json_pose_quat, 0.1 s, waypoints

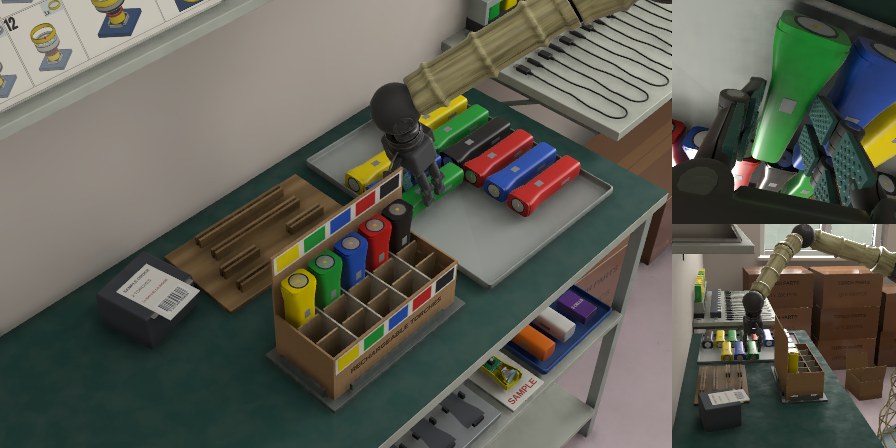R 823 -431 852, -18 -29 -94, 86 -51 -1, 44. Base. Camera 600 983 2108, 19 -70 -69, -97 -26 -1
{"arm": {"position": [0.823, -0.431, 0.852], "rotation": [0.084, 0.856, 0.487, -0.153], "gripper": 0.044}, "base": [0.000, 0.000, 0.000]}

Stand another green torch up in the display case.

{"arm": {"position": [0.824, -0.431, 0.834], "rotation": [0.084, 0.856, 0.487, -0.152]}}
